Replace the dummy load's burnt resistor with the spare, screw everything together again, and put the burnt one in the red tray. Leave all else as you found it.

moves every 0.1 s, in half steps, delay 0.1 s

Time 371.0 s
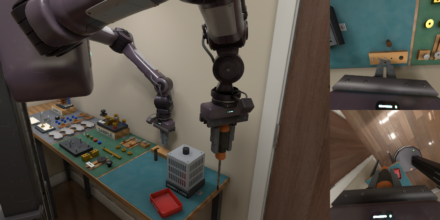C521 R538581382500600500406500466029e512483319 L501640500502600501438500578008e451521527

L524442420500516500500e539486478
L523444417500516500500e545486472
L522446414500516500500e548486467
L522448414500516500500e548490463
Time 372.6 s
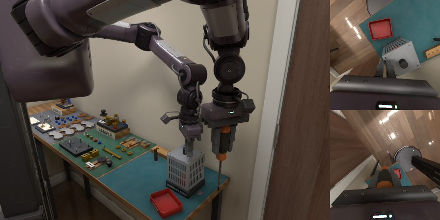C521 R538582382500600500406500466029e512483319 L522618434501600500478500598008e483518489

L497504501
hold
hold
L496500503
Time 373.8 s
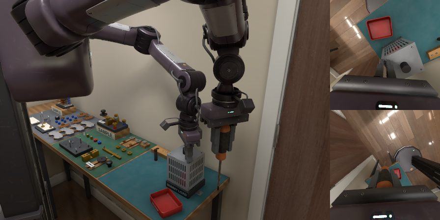C521 R538582382500600500406500466029e512483319 L522622434502600501479500598008e482520488

hold
L496500500
L496502500500500500510
L497502501499500502507
hold
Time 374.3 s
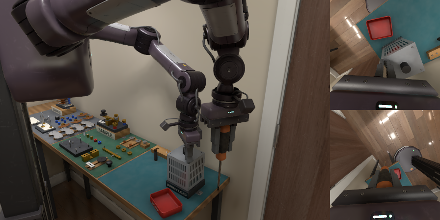C521 R538582382500600500406500466029e512483319 L522623434502600501479500598008e482520488

L496498500
hold
hold
hold
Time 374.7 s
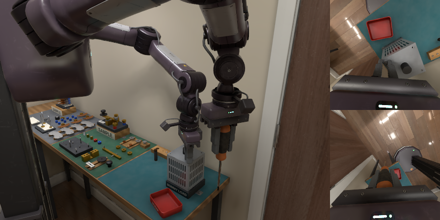C521 R538582382500600500406500466029e512483319 L522623434501600500479500598015e482520488

hold
hold
L495498502499500502500
L495500502
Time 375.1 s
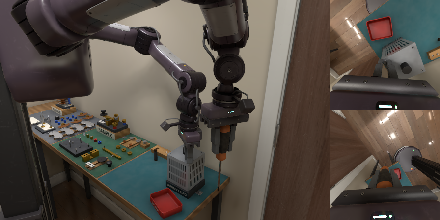C521 R538582382500600500406500466029e512483319 L522623434501600500479500598015e482520488

hold
hold
L497498501500500500485
hold
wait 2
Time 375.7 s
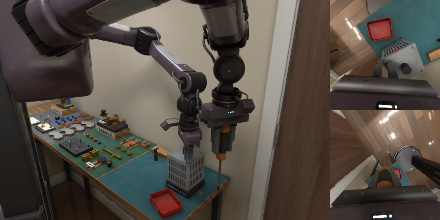C521 R538582382500600500406500466029e512483319 L521623434500600500479500598015e482520488

hold
L497498501500500500500
hold
L497500501
L497500501500508500500
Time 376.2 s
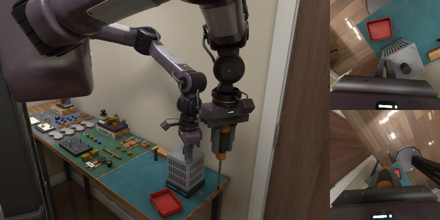C521 R538582382500600500406500466029e512483319 L521623434500600500479500598008e482520488

L497500501500546500500
L497500501500586500500e513470484
L498500499500604500500
L498500499500606500500
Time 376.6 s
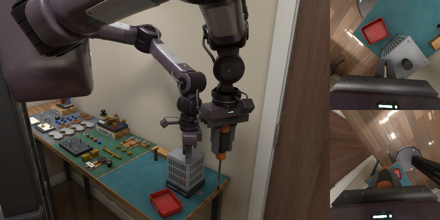C521 R538582382500600500406500466029e512483319 L521623434500600500523500597008e484515486

L498500499500606500500
L497500498500608500500e512468475
L497500498498606499500
L497500498498606499500
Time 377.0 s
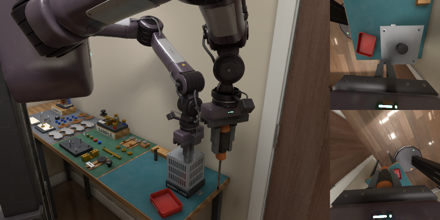C521 R538582382500600500406500466029e512483319 L522623434500600500587500549008e486508482

L497500498500608500500e503480481
L497500498500608500500e501494489
L497500498500606500500e499504497
L497500498498606499500e499506502
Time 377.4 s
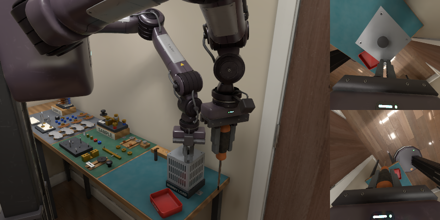C521 R538582382500600500406500466029e512483319 L522623434500600501595500469008e487505480

L497500498498608499500e502502497
L494500499500608500500e502506497
L494500499500606500500e502506497
L494500499499606502500e499502497
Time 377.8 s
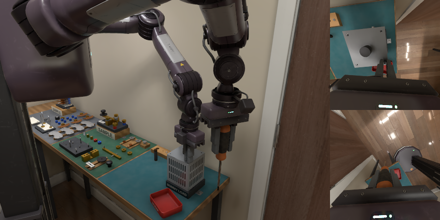C521 R538582382500600500406500466029e512483319 L522623434500600501542500409008e487505480

L494500499499606502500e501510498
L494500499499606502500e498506499
L496500500499608502500e500504496
L496500500500608500500e498504499
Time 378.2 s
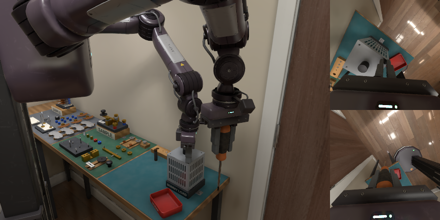C521 R538582382500600500406500466029e512483319 L522623434500600500462500408008e487505479

L496500500500606500500e498504499
L496500500499606502500e499504497
L496500500499606502500e499504497
L495500502500606500500e502506497
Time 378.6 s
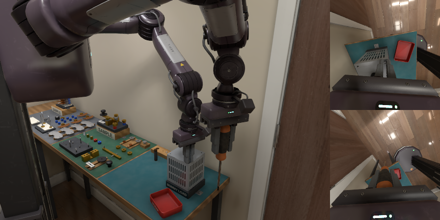C521 R538582382500600500406500466029e512483319 L522623434500600500406500465008e487505480

L495500502500608500500e501498494
L496500500500608500500e501500494
L496500500500608500500
L497500501499598502500
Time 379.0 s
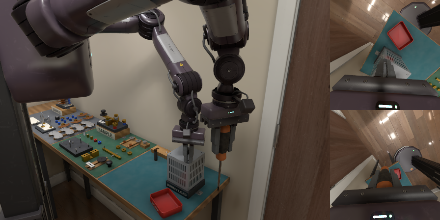C521 R538582382500600500406500466029e512483319 L522623434500600500411500546008e487503478

L497500501499560502500
L497500501500520500500
hold
hold
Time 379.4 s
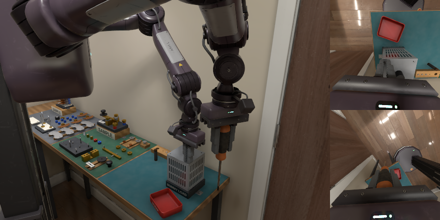C521 R538582382500600500406500466029e512483319 L521623434500600500434500575008e488500476

L497498501500500500500
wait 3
L497498501500500500510
hold
hold
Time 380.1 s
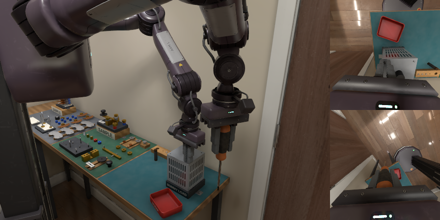C521 R538582382500600500406500466029e512483319 L521623434499600500434499576008e488500476

hold
L496498503500498500496
L496486503498490499500
L496472503498478499500
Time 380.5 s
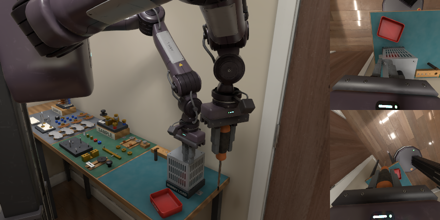C521 R538582382500600500406500466029e512483319 L521623434499600500433499574018e488500477

L497464505501456498500
L494462506501430498500
L494462510500412500500
L493466517500402500500
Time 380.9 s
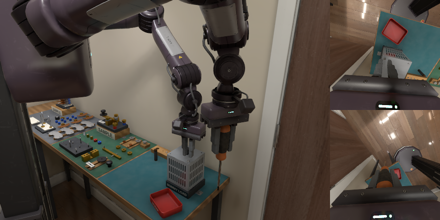C521 R538582382500600500406500466029e512483319 L521615435500600500409500541014e486498484

L492472523500398500500
L490480526501398498500
L490486531501398498500
L489494533499398497500
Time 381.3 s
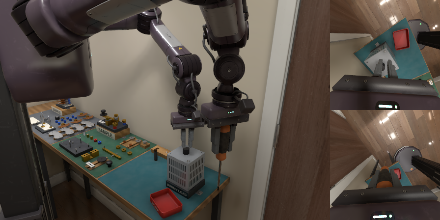C521 R538582382500600500406500466029e512483319 L520609440501600501407501464014e483502493

L489500537499398497500
L484504541501398498500
L485510544499396497500
L486514545500396496500
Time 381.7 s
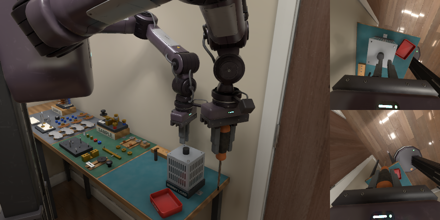C521 R538582382500600500406500466029e512483319 L518610448502600502460502408014e478509503

L486520550500398496500e474526534
L485524551498398495500e472524535
L483526552497398496500
L483528552497398496500
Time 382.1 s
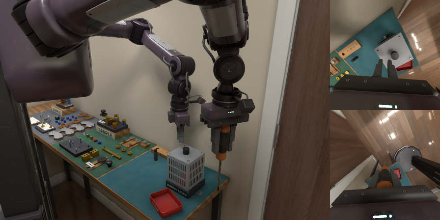C521 R538582382500600500406500466029e512483319 L515615459503600503538501407014e471515511

L483534555498398495500
L485536556498398495500
L483536555497398494500
L483538555498398492500
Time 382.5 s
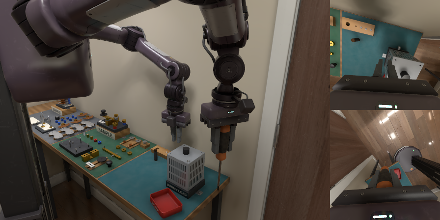C521 R538582382500600500406500466029e512483319 L512622471504600504592498462014e461523518

L483540555497398494500e463528518
L484540553497398494500e464526515
L485540551497398494500e463528514
L485540551495398493500e465530510
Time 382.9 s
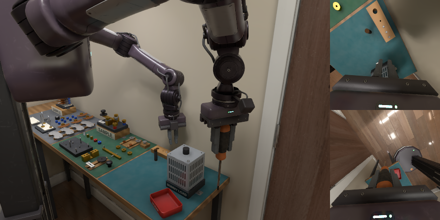C521 R538582382500600500406500466029e512483319 L509632483506600506592493539014e452529522

L486538550496398491500e463528509
L485538547496398491500e466528504
L486538542494398490500e470528501
L487536541493398492500
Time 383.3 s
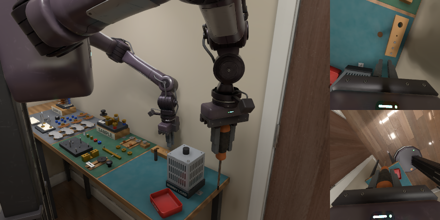C521 R538581382500600500406500466029e512483319 L506641494507600507536491593014e444536524

L489532537493398492500
L490528535494400490500
L489524528493410492500
L493520521495424493500e488516493
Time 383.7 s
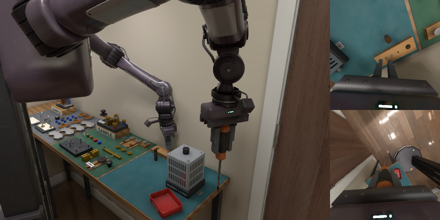C521 R538582382500600500406500466029e512483319 L504648502508599508460496592014e437542523

L493520521497450494500
L494522524497476496500
L492516518501490498500
L497504505501498498500
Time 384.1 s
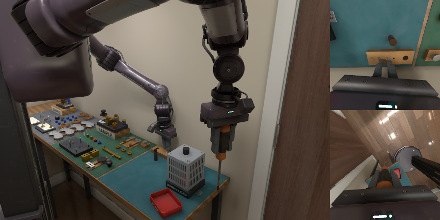C521 R538582382500600500406500466029e512483319 L503653508509599508432500574014e435543523

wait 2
L498498499500500500500
hold
L498504499
L499512497
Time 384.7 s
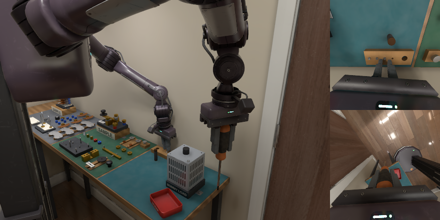C521 R538582382500600500406500466029e512483319 L503653508509599508432500573014e435544523

L499514497
L499512497
L497508498
hold
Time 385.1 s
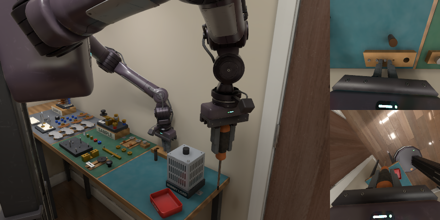C521 R538582382500600500406500466029e512483319 L503657508509599508432500574014e436545521

L498498499
L498498499500500500486
hold
hold
hold
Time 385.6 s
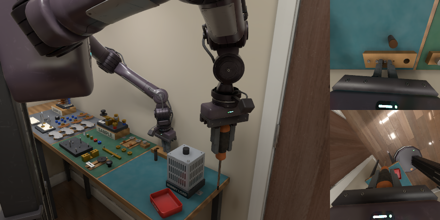C521 R538582382500600500406500466029e512483319 L503657508509599508432500574011e436545521

hold
hold
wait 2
L498476499
L499454497
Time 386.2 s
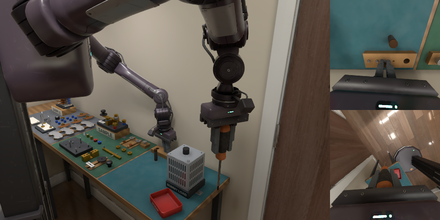C521 R538582382500600500406500466029e512483319 L503655507509599508432500574007e436544522

L509442484500502500500
L519440465500506500500
L529438448500508500500e533490493
L535436437500510500500e544492486
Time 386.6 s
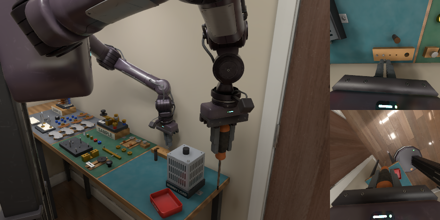C521 R538581382500600500406500466029e512483319 L507642500510599508435501576007e438541524

L538438432499510502500e550496480
L541440431499510502500
L540442428500512500500
L540444428500512500500
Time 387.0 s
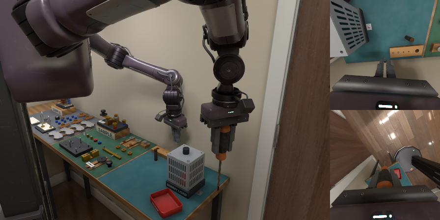C521 R538582382500600500406500466029e512483319 L516628485510599507442500581007e448540519

L540446428500512500500
L541450427500510500500e570478456
L543454423500510500500e577458456
L544458424500512500500e579446452
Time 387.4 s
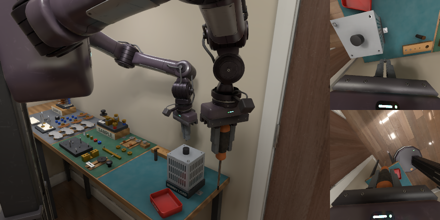C521 R538581382500600500406500466029e512483319 L526617468510599506449500586007e463535510

L543468423500512500500e570456445
L540480428500512500500e556476437
L531504444501510498500e536496442
L519524462499506497500e523506455
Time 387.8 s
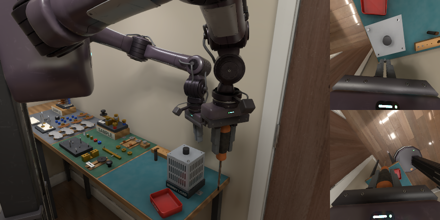C521 R538582382500600500406500466029e512483319 L536614453511599506457500590007e475529498

L507530483e509514471
L499528497e503512483
L496516503e503506490
L497504501500502500500
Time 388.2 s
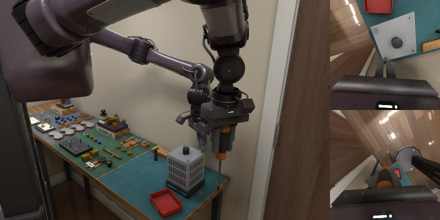C521 R538582382500600500406500466029e512483319 L537620450511599505458500591007e476531494

hold
L497498501500500500500
hold
hold
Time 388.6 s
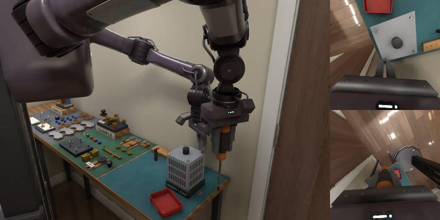C521 R538582382500600500406500466029e512483319 L537620450511599505458500591007e476531494

L495502502
L496504500
L497504501
L497504501
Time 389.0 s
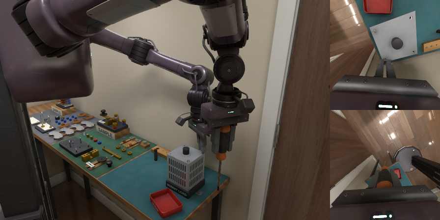C521 R538582382500600500406500466029e512483319 L537621450511599505458500591007e476532494

L497506501
hold
hold
hold
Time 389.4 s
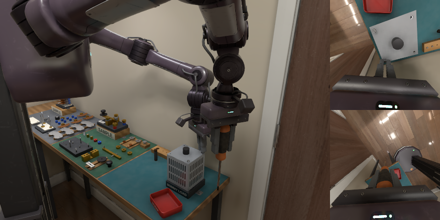C521 R538582382500600500406500466029e512483319 L537621450511599505458500591007e476532494

L496500503
L496496503
hold
L495496502
L495498502
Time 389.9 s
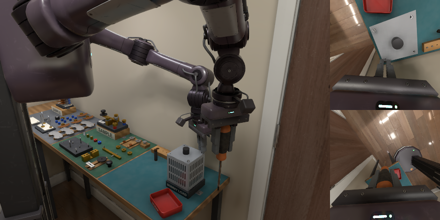C521 R538582382500600500406500466029e512483319 L537621450511599505458500591007e476532494

L495502502
L497504501
hold
L497504501
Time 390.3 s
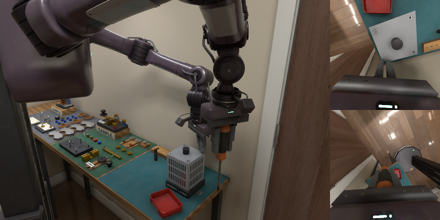C521 R538581382500600500406500466029e512483319 L537621450511599505458500591007e476532494

hold
hold
hold
hold
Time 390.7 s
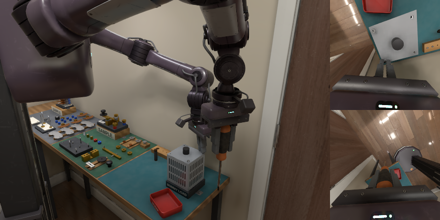C521 R538582382500600500406500466029e512483319 L537622450511599505458500591007e475532494

hold
hold
L497500501500500500510
L497502501500500500508
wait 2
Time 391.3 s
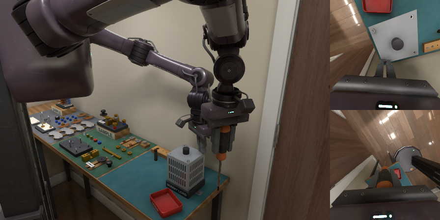C521 R538582382500600500406500466029e512483319 L537622450511599505458500591007e476532493

hold
hold
hold
L495498502497500505500
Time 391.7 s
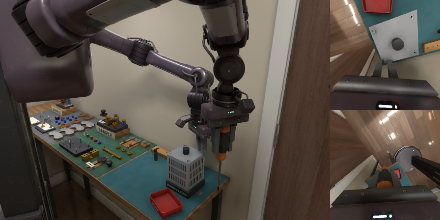C521 R538582382500600500406500466029e512483319 L537622450511599505458500591015e476532493

L493498501493500512500
L493500501494500515500
L494502499495500513500
L496500500496500507500
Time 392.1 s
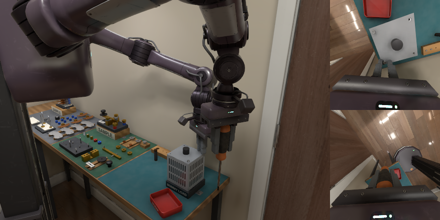C521 R538582382500600500406500466029e512483319 L536623450501600501458500591015e477532490

hold
hold
L496496500500500500485
hold
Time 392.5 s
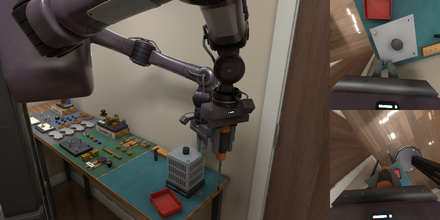C521 R538582382500600500406500466029e512483319 L536623450500600500458500591015e478532489

L497498501
hold
hold
hold
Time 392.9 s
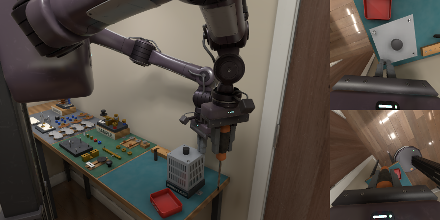C521 R538582382500600500406500466029e512483319 L536623450500600500458500591008e478532489

hold
hold
L497500501498508499500
L497500501498546499500
L497500501500586500500
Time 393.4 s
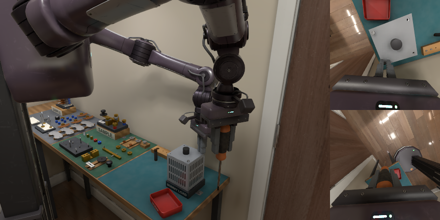C521 R538582382500600500406500466029e512483319 L536623450500600500473500596008e478531490

L497500501500602500500
L497500501500606500500e512474495
L497500501501608498500
L497500501500606500500
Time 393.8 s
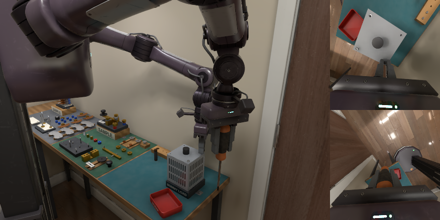C521 R538582382500600500406500466029e512483319 L536623450500600500551500586008e480526490

L498500499500606500500
L497500498498608499500e512472491
L497500498498608499500
L497500498500606500500
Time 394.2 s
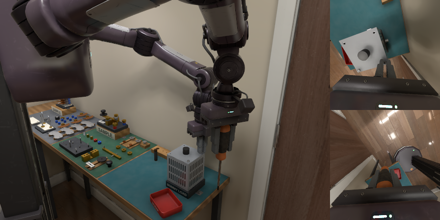C521 R538582382500600500406500466029e512483319 L536623450500600500598500521008e482520489

L497500498500606500500
L497500498498608499500
L497500498498608499500
L497500498500606500500e508470482
